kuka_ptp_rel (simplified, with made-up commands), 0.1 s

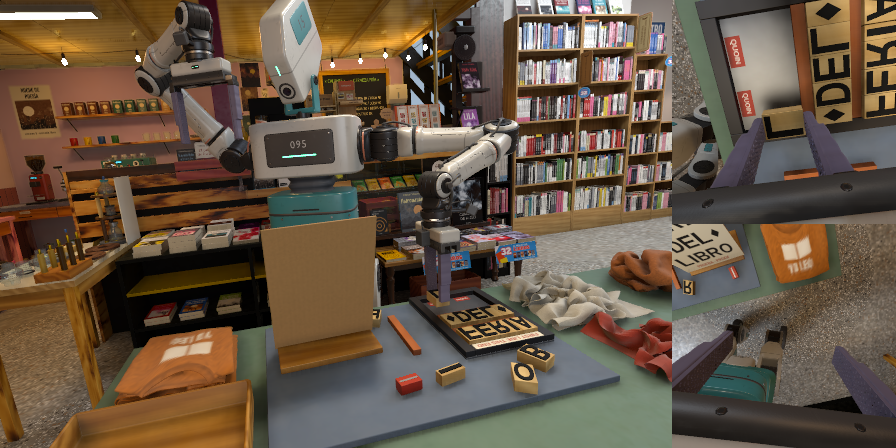R joints 155 34 -114 99 -37 100 -122, 338 -156 483, 0 0 -100, 0 -100 0, 128. L joints 81 85 -103 128 75 -73 158, 308 361 74, 0 0 -100, 92 39 0, 50. Torso joints 393. Base. Camera 1127 297 423, -96 -20 -20, -19 98 -8

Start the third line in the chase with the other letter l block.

L: PTP_REL {A1 -0.13, A2 -0.08, A3 -0.07, A4 -0.08, A5 -0.13, A6 0.15, A7 0.05}
L: GRIP(44.9)
